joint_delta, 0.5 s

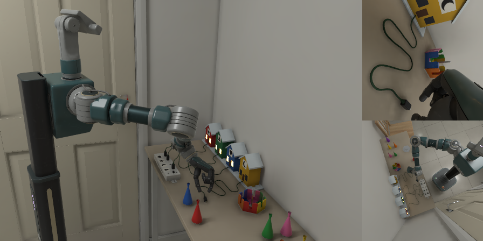R joints 89 51 -128 107 -138 91 -86, 460 -349 49, -33 -48 -82, 83 -56 -1, 13, tips 15 27 124, 15 67 125, 6 44 73, -10 40 66, -22 39 59. Torso joints 709. Base. Camera -304 -1276 829, 53 77 -37, 83 -56 3

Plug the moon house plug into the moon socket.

R463490479471443443495500t500500500i500500500m500500501r500500500l500500500 B500500500
